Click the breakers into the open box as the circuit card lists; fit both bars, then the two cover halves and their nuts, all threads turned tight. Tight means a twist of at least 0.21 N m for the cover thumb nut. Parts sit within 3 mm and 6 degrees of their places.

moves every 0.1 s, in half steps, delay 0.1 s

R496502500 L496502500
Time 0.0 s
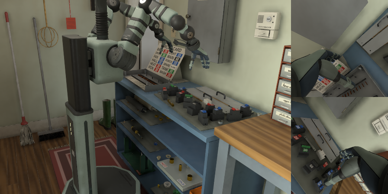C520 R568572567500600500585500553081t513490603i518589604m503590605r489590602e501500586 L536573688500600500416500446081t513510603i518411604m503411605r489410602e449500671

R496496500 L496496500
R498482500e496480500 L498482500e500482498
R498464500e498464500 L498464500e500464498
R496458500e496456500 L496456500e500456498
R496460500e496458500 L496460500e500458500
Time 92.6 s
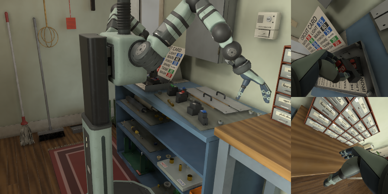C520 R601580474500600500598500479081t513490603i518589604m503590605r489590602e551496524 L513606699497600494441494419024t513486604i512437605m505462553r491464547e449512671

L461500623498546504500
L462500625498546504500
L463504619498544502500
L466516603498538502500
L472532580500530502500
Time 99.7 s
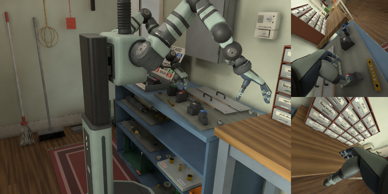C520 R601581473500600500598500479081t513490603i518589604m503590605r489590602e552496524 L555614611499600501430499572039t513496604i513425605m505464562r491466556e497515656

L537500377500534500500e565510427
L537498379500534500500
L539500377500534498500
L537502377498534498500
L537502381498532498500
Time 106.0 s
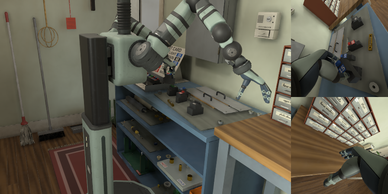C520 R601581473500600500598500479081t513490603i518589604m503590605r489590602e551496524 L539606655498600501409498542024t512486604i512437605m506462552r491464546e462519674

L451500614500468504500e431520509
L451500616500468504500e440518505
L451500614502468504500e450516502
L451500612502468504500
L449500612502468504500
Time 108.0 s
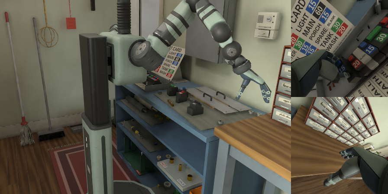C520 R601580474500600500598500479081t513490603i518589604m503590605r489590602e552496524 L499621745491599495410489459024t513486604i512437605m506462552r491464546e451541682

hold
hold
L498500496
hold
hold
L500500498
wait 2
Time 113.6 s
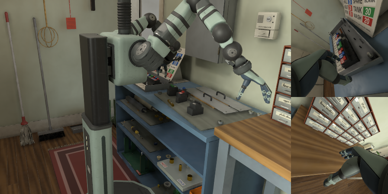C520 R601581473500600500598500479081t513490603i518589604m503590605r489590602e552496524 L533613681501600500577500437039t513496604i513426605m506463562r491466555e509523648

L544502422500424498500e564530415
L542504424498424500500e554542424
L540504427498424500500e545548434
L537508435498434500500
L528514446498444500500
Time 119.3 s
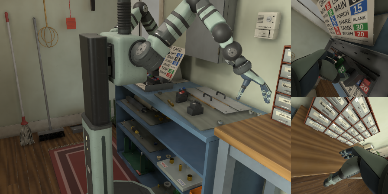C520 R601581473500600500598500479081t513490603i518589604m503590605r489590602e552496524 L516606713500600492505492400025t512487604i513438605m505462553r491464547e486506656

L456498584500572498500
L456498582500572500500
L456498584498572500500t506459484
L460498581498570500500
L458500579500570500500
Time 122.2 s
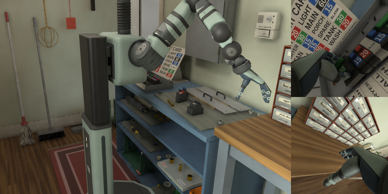C520 R601580474500600500598500479081t513490603i518589604m503590605r489590602e552496524 L495622752490599496410489459025t514487604i513438605m505462553r491464547e459548682

L500498498
hold
L501502492502502500500
L503504486502502502500
L503508488502502502500
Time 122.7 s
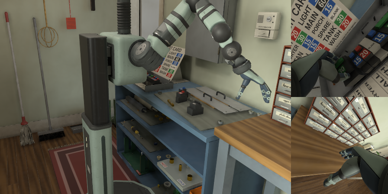C520 R601580474500600500598500479081t513490603i518589604m503590605r489590602e552496524 L496622752490599496409489459025t512487604i513438605m505462553r491464547e459547682

L502512494
L504512500
L506508502
L500506500504500494500
L496508496507500485500
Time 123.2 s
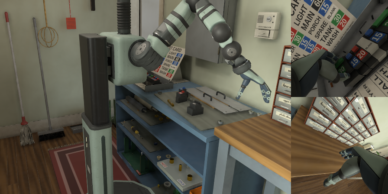C520 R601580474500600500598500479081t513490603i518589604m503590605r489590602e552496524 L497625751489599497409489460025t512487604i513438605m505462553r491464547e460548682

L492514495507500485500
L492516497505500490500
L494518496
L498522496
L498524498500500500500
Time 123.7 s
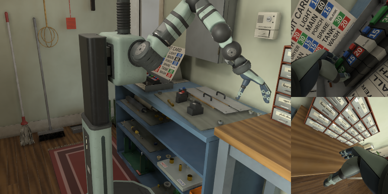C520 R601581473500600500598500479081t513490603i518589604m503590605r489590602e552496525 L495627750499600502409500459025t513487604i513438605m505462553r491464547e456549682

L496526500
hold
hold
L496518498t503467491i504530489
L496510498t501488499i501511498
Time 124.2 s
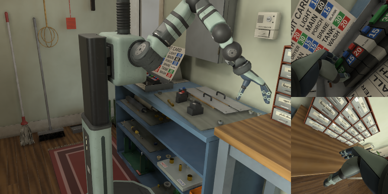C520 R601581473500600500598500479081t513490603i518589604m503590605r489590602e552497525 L496627750499600502409500459025t513488604i513438605m505462552r491464547e456550682

L498508498t500501500i499500500
L498506496i499499500
L496500496
L496492498t500499500i500499500
L498476498t500502500i500498500
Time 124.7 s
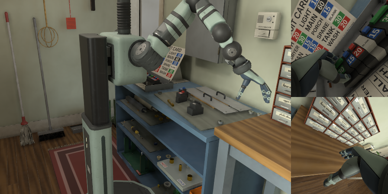C520 R601581474500600500598500479081t513490603i518589604m503590605r489590602e552496525 L496627751499600502409499459029t513491604i513436605m505462552r491464547e456548682

L502462494t500506499i500493500m500501503r500501502
L512460477t500507500i500489500m500502506r500501504
L523464458t500505500i500491500m500502506r500501504
L537472429498498500500t500501500i500496500m500501506r500501505
L547480402498496500500m500500504r500501504
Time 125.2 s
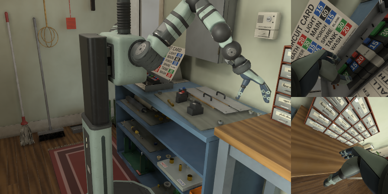C520 R601580474500600500598500479081t513490603i518589604m503590605r489590602e552496524 L499617745499600502409500459040t512497604i513426605m505464558r491465551e458531679

L553486388500496500500t500499500m500499503r500501504
L553492382500496502500r500500502
L555496379498494500500
L555498381498494500500m500500501
L557500381498496500500
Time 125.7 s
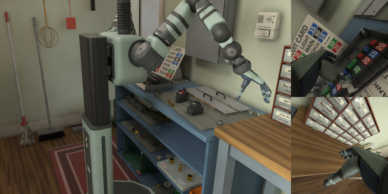C520 R601581474500600500598500479081t513490603i518589604m503590605r489590602e552496525 L513614714499600502411500454039t513496604i513426605m505463562r491466555e470511668

L557500381500496500500
L555500381500494500500
L555500381498494500500
L553500386498496500500
L553498384500496500500
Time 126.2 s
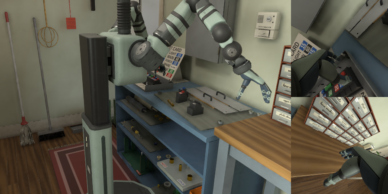C520 R601581473500600500598500479081t513490603i518589604m503590605r489590602e552496525 L529614682499600501414500449039t513496604i513426605m505463562r491466555e486503654

L553498384500494498500
L555500383500494498500
L553502386498494500500
L551502388498494500500
L551504388e539502403
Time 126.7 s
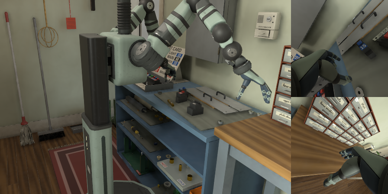C520 R601581473500600500598500479081t513490603i518589604m503590605r489590602e552496525 L544613654500600502416501445039t513496604i513426605m505463562r491466555e502501633

L552506390500494500500e525510440
L543510408e520516476
L534514427498496498500e519522492
L522518452e518522505
L512518473e513520513
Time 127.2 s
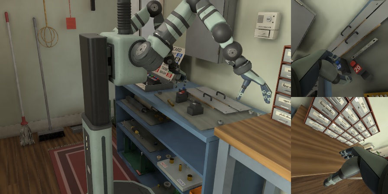C520 R601581473500600500598500479081t513490603i518589604m503590605r489590602e551496525 L557616625500600501419500441039t513496604i513426605m505463562r491466555e512507619

L505512490e505510512
Le498500504
L496502500
hold
hold
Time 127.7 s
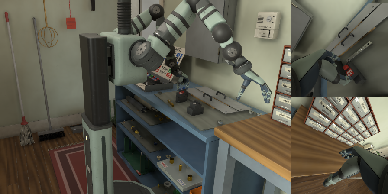C520 R601581473500600500598500479081t513490603i518589604m503590605r489590602e552496525 L559618623500600501419500441039t513496604i513426605m505463562r491466555e513509620

hold
L496502504
L496504506
hold
hold
hold
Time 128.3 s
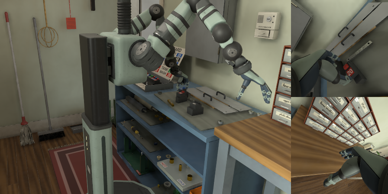C520 R601581473500600500598500479081t513490603i518589604m503590605r489590602e552496525 L558618623500600501419500441039t513496604i513426605m505463562r491466555e513510621

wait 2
L496514500500498500500t500496500i500504500
L494526498t500495500i500506500
L494534498t500495500
L496536500502500498500t500496500i500505500e515528511
L498532500t500496500i500505500e512528521
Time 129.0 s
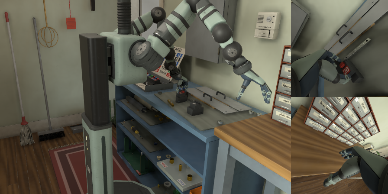C520 R601581473500600500598500479081t513490603i518589604m503590605r489590602e552496525 L558624623500600502420501441031t513491604i513432605m505463562r491466555e517515621

L498524500t500496500i500505500e506518520
Lt500496500i500505500
L496504500t500501500i500505500
Lt501492499i501507499
Lt502476495i503523494m500500498r500500498
Lt503462488i505535486m500500497
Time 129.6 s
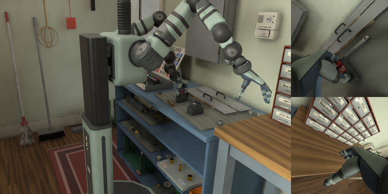C520 R601581473500600500598500479081t513490603i518589604m503590605r489590602e551496525 L558627623501600502420502441026t513489604i513436605m505463562r491466555e518519623

Lt504459485i505538483r500500497
Lt504458484i506539482m500500497
Lm500500497r500500498
Lr500500498
Lm500500497r500500498
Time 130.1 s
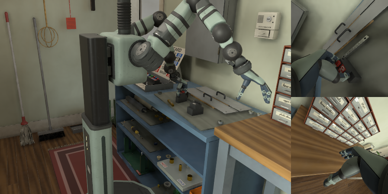C520 R601581473500600500598500479081t513490603i518589604m503590605r489590602e551496525 L558627623500600502420501441024t512487604i512437605m505463557r491466551e518519623

L498500502
L498486502m500500498r500499498
L498468502m500500498r500499498
L496444500
L496428498
L496428500m500499499r500499499
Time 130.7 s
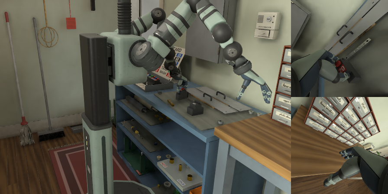C520 R601581473500600500598500479081t513490603i518589604m503590605r489590602e551496525 L558618623500600502420501440024t512487604i512437605m506463554r491465548e512509623

L498436500
L498456500
L498472502
L498486502
hold
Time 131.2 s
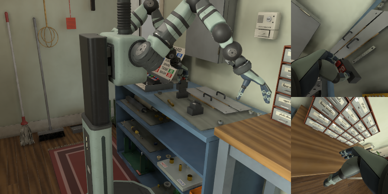C520 R601581473500600500598500479081t513490603i518589604m503590605r489590602e552496525 L558605623500600502420501440024t512487604i512437605m505462553r491464548e505501624

hold
hold
B500503500
B500512500
B500525500
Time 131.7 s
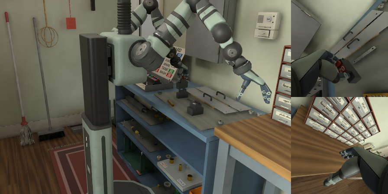C520 R601581474500600500598500479081t513490603i518589604m503590605r489590602e550496527 L557604624500600502420501440024t512487604i512437605m505462553r491464548e504501626

B499538499
B499549499
B499556500
B499560500
B499561499
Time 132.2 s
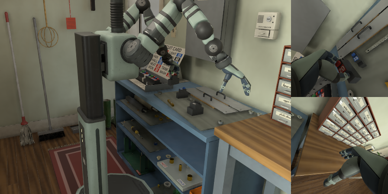C520 R588580496500600500598500479081t513490603i518589604m503590605r489590602e540496545 L545605646500600501420501440024t512487604i512437605m505462553r491464548e494501644

B499560499
B499555499
B499547499
B500537500
B500526500
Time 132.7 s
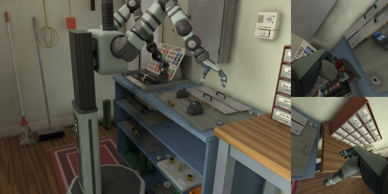C520 R573580524500600499598500479081t513490603i518589604m503590605r489590602e524496574 L530605674501600501419501441024t512487604i512437605m505462553r491464548e478501674

B500512500
hold
hold
hold
hold
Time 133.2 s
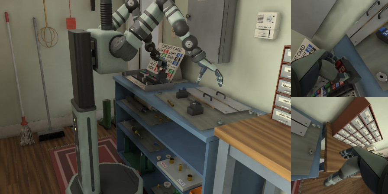C520 R572581525500600500598500479081t513490603i518589604m503590605r489590602e523496577 L529605675500600502419501441024t512487604i512437605m505462553r491464548e477501677

hold
hold
hold
hold
hold
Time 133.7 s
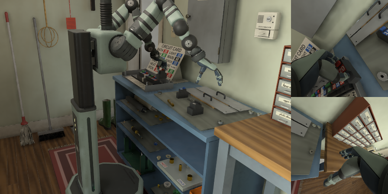C520 R572581526500600500598500479081t513490603i518589604m503590605r489590602e523496577 L529605676500600501419501441024t512487604i512437605m505462553r491464548e477501677

L488502521
L477502546498502500500
L464502575498504502500
L455502598498506502500
L449502612498506502500
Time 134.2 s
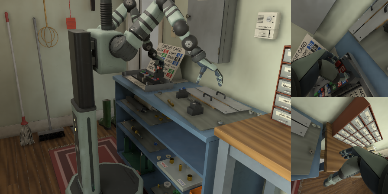C520 R572581526500600500598500479081t513490603i518589604m503590605r489590602e522496577 L524605687499600501418500442024t512487604i512437605m505462553r491464548e473500685

L445500619498506504500
L443500621498508504500
L443502621498508504500t503459484r500499499
L445502619498506504500
L445502619498506504500
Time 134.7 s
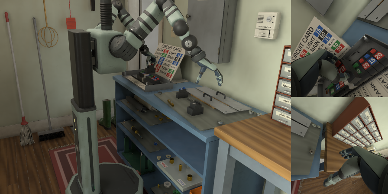C520 R572581526500600500598500479081t513490603i518589604m503590605r489590602e523496577 L508605723495600498415495448024t511487604i512437605m505462553r491463547e443504715

L445502621498508504500e409530543
L445502619498508504500e424530532
L447504614498508504500e445524520
L454506600500506502500
L464516577500504502500
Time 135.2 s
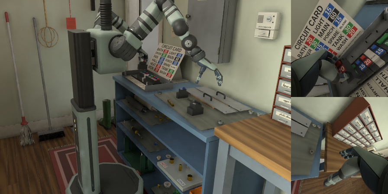C520 R572580526500600500598500479081t513490603i518589604m503590605r489590602e523497577 L494605752492600496411491454024t510487604i512437605m505462553r491463547e426511723

L474532554
L488552525
L496566506
L498558498
L498540498
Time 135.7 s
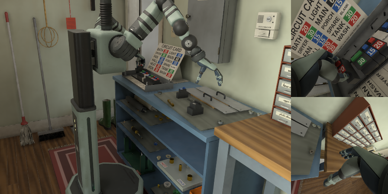C520 R572581526500600500598500479081t513490603i518589604m503590605r489590602e523497577 L490618762491600496411490456024t510487604i512437605m505462553r491463547e426520728

L500518498t507459484
hold
hold
hold
hold
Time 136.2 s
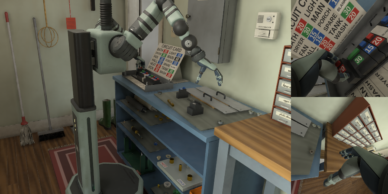C520 R572581526500600500598500479081t513490603i518589604m503590605r489590602e522496577 L490621762491600496411491456024t512487604i512437605m505462553r491463547e428523730

hold
L500500496
L500500494
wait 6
L503504492498502500500
L507510487
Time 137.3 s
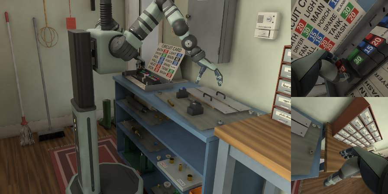C520 R572581526500600500598500479081t513490603i518589604m503590605r489590602e523497577 L490621762491600496411491456024t512487604i512437605m505462553r491463547e428523729

L505514490498502500500
L504516494
L506512500
L506508502502500498500
L500506500503500492500
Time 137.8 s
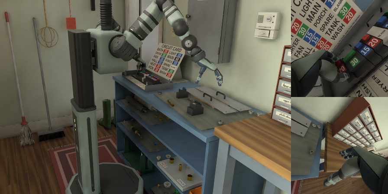C520 R572581526500600500598500479081t513490603i518589604m503590605r489590602e523497577 L492625760491599495410490457024t512487604i512437605m505462553r491463547e430525730

L494510496507500487500
L492516497507500485500
L492520497505500490500
L494520496
L496524498
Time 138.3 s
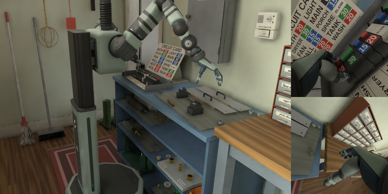C520 R572580526500600500598500479081t513490603i518589604m503590605r489590602e523496577 L491627760500600499410500457025t512487604i512437605m505462553r491463547e425528732

L496526500
L496526500498500500500
hold
hold
L496518500t502477495i503521494
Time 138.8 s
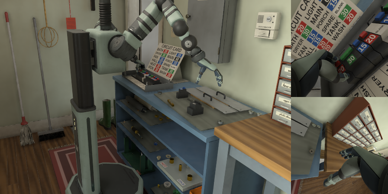C520 R572581525500600500598500479081t513490603i518589604m503590605r489590602e523497577 L491627760501600500410501457025t512487604i512438605m506462553r491463547e425529732

L496512498t500499500i500501500e490496499
L496508498t500501500i500499500e488496499
L496506498
L496500498t500499500i500499500
L496494498t500499500i500499500
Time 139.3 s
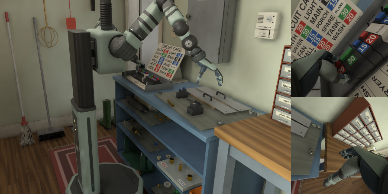C520 R572581526500600500598500479081t513490603i518589604m503590605r489590602e523497577 L491627760501600499410501457029t511491604i512436605m506462553r491463547e424529732

L498478498t500503499i500495500
L500462494t501507499i501491500m500501504r500501504
L509460481t501507500i501489500m500502506r500503505
L519466464t501504501i501493501m500501506r500501505
L537472437500502500500i500498501m500500505r500501504
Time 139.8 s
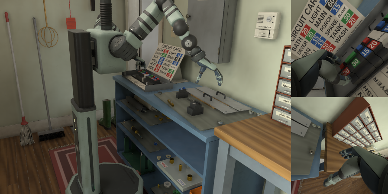C520 R572580526500600500598500479081t513490603i518589604m503590605r489590602e523496577 L492620758501600499410501457039t512496604i512426605m506464557r491465550e423522729

L551478412t500499500i500501500m500500504r500501504
L558488399m500500503
L564492391500502500500t500499500e571472478
L564496391r500500501e578476474
L562498393500502500500e587476463
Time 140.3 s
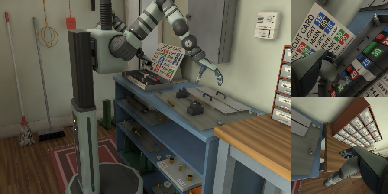C520 R572581526500600500598500479081t513490603i518589604m503590605r489590602e523496577 L507615732501600499409500458039t512496604i512426605m506464562r491466555e440515724

L562500391500504500500e595478453
L562500391e596480442
L562500391500502500500e595484432
L562500391500502500500e588488425
L562498393e580492420
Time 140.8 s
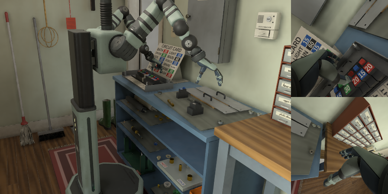C520 R572581526500600500598500479081t513490603i518589604m503590605r489590602e523496577 L525615703500600500408500460038t512496604i512426605m506464562r491466555e467511708

L564498393500502500500e574498414
L562500395e564504415
L560500393500502500500
L562500393
L562502395500502500500
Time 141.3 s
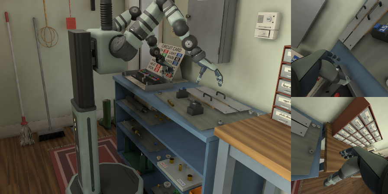C520 R572581525500600500598500479081t513490603i518589604m503590605r489590602e522496577 L541614676500600500408500461038t512496604i512426605m506464562r491466555e482513689

L560504399
L555506405500502498500e533536433
L548510416e531548455
L537514435500502500500e526552470
L523518460e519544484
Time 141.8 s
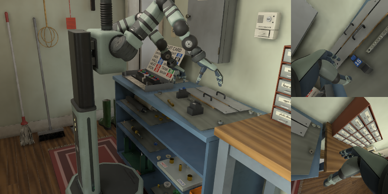C520 R572581525500600500598500479081t513490603i518589604m503590605r489590602e522496577 L559616646500600501407500463038t512496604i512426605m506464562r491466555e494526667

L512518477e512534495
L503512492e506518498
Le502504500
hold
hold
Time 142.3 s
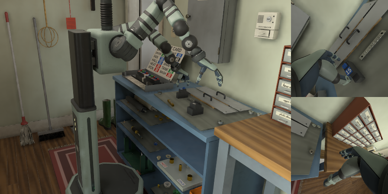C520 R572581526500600500598500479081t513490603i518589604m503590605r489590602e523496577 L562618642500600501407500464038t512496604i512426605m506464562r491466555e496531667

hold
hold
hold
L496500504
hold
hold
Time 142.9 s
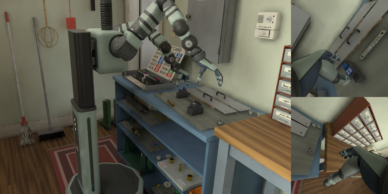C520 R572581525500600500598500479081t513490603i518589604m503590605r489590602e523496577 L562618642500600501407500464038t512496604i512426605m506464562r491466555e496531667

hold
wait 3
L498514502t500497500i500504500
L498526502502498500500t500495500i500506500e506524502
L500534502e506534506
L500534502t500496500i500505500e506528502
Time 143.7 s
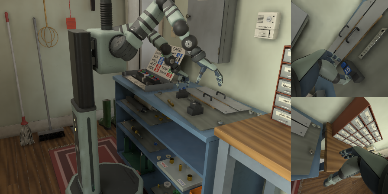C520 R572581525500600500598500479081t513490603i518589604m503590605r489590602e523496577 L562622642500600501407500463033t512493604i512430605m506464562r491466555e497534667

L498530502t500496500i500505500e504520502
L496522500500500498500i500505500e502514504
L496512500t500501500i500505500e500508504
Lt500501500i501500500
Lt501484498i502514498m500500499r500500499
